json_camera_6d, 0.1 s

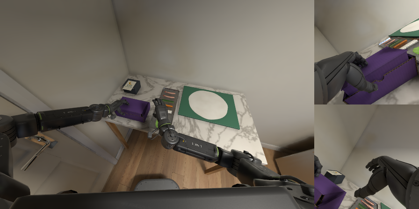R -16 18 584, -34 -21 91, 2 -98 -22, 68, tips 13 -1 105, 18 79 105, 3 80 105, -10 80 102, -23 79 90. L -211 31 704, 35 42 83, -28 90 -34, 60, tips 13 -4 104, 17 -75 105, 4 -77 105, -10 -76 102, -22 -74 92. Base. Head -2 50. Camera 657, 0 -64 -77
{"right": {"position": [-0.016, 0.018, 0.584], "rotation": [-0.938, 0.053, -0.341, 0.023, -0.976, -0.216], "gripper": 0.068, "thumb": [0.013, -0.001, 0.105], "index": [0.018, 0.079, 0.105], "middle": [0.003, 0.080, 0.105], "ring": [-0.010, 0.080, 0.102], "little": [-0.023, 0.079, 0.090]}, "left": {"position": [-0.211, 0.031, 0.704], "rotation": [0.893, 0.118, -0.435, -0.283, 0.898, -0.338], "gripper": 0.060, "thumb": [0.013, -0.004, 0.104], "index": [0.017, -0.075, 0.105], "middle": [0.004, -0.077, 0.105], "ring": [-0.010, -0.076, 0.102], "little": [-0.022, -0.074, 0.092]}, "base": [0.000, 0.000, 0.000], "head": [-0.030, 0.878]}

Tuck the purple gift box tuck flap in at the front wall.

{"right": {"position": [-0.017, 0.018, 0.585], "rotation": [-0.939, 0.054, -0.341, 0.023, -0.976, -0.216], "gripper": 0.068, "thumb": [0.013, -0.001, 0.105], "index": [0.018, 0.079, 0.105], "middle": [0.003, 0.080, 0.105], "ring": [-0.010, 0.080, 0.102], "little": [-0.023, 0.081, 0.089]}, "left": {"position": [-0.212, 0.041, 0.711], "rotation": [0.895, 0.107, -0.433, -0.285, 0.883, -0.372], "gripper": 0.057, "thumb": [0.013, -0.004, 0.104], "index": [0.017, -0.075, 0.105], "middle": [0.004, -0.072, 0.105], "ring": [-0.010, -0.072, 0.102], "little": [-0.023, -0.077, 0.091]}, "base": [0.000, 0.000, 0.000], "head": [-0.028, 0.878]}
